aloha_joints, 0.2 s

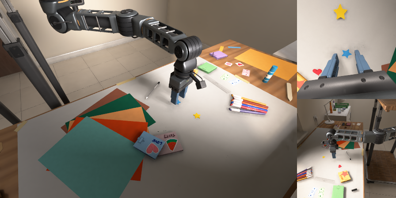R joints 49 93 92 43 86 91 -13, 566 -686 28, 0 1 -100, -98 -18 0, 46. Torso joints 89. Camera 216 -990 468, 38 60 -71, 83 -56 -2
[0.854, 1.620, 1.607, 0.754, 1.507, 1.591, -0.219, 0.49, 0.089]

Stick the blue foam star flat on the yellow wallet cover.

[0.856, 1.609, 1.611, 0.751, 1.513, 1.579, -0.219, 0.41, 0.089]
